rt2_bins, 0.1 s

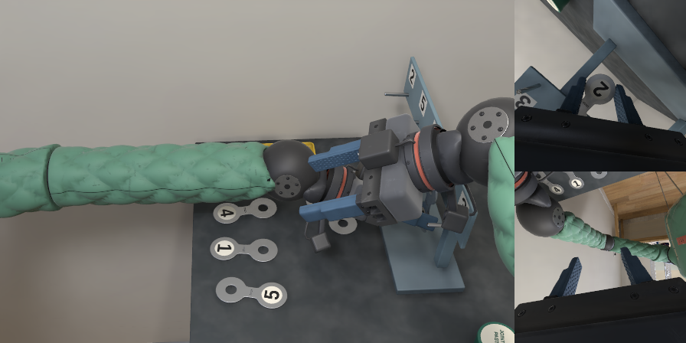R 502 -504 248, 15 83 -54, -99 8 -15, 62. L 624 -663 78, -3 -95 -30, 84 14 -53, 44. Camera -3 -491 764, 71 8 -70, 11 -99 0

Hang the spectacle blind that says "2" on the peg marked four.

0 128 128 128 128 128 128 111 128 128 128 128 128 128 111
